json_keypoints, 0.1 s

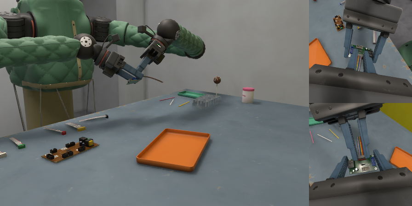R 725 -19 147, 49 69 -53, 87 -36 35, 69. L 724 -14 166, -2 -72 -69, -87 36 -34, 16. Camera 1505 -649 303, -71 66 -24, 68 74 0
{"right": {"points": [665.9, -102.2, 210.5, 686.5, -3.4, 131.8, 763.6, -34.9, 162.6]}, "left": {"points": [727.1, 72.1, 249.4, 708.7, -7.8, 160.0, 739.7, -20.7, 172.2]}}

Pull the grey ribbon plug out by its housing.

{"right": {"points": [667.3, -101.6, 208.1, 692.3, -5.0, 130.7, 760.7, -33.0, 157.8]}, "left": {"points": [722.8, 73.3, 262.4, 711.0, -9.8, 176.1, 728.3, -17.0, 183.0]}}
